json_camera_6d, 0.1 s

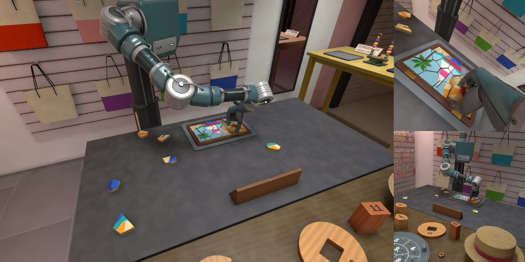R 165 -18 928, -9 87 48, -51 -45 73, 24, tips 15 19 125, 15 71 125, 6 45 65, -10 42 57, -22 41 52. Base. Camera 562, -3 -82 -58
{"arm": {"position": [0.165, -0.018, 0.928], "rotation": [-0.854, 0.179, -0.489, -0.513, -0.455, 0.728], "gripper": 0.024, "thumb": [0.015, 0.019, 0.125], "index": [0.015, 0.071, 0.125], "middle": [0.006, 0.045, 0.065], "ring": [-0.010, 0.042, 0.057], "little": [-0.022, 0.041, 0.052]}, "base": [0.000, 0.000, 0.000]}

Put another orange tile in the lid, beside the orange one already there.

{"arm": {"position": [0.168, -0.015, 0.928], "rotation": [-0.847, 0.189, -0.497, -0.524, -0.454, 0.721], "gripper": 0.009, "thumb": [0.016, 0.027, 0.124], "index": [0.016, 0.063, 0.125], "middle": [0.006, 0.045, 0.065], "ring": [-0.011, 0.042, 0.057], "little": [-0.022, 0.041, 0.053]}, "base": [0.000, 0.000, 0.000]}
